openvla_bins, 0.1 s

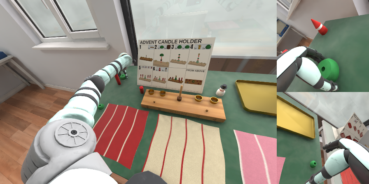R 675 153 190, 16 68 72, 82 -50 28, 81, tips 13 -10 103, 18 89 104, 3 90 105. L -125 -130 844, 16 68 71, 78 35 -51, 66, tips 13 0 104, 18 -79 106, 3 -79 105. Base. Head 42 36. Camera 510, -16 -68 -72

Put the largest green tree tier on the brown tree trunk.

128 128 128 128 128 128 255 128 128 128 128 128 128 128 128 128 128 128 128 128 128 128 184 128 127 128 128 128 128 128 129 128 128 128 128 128 128
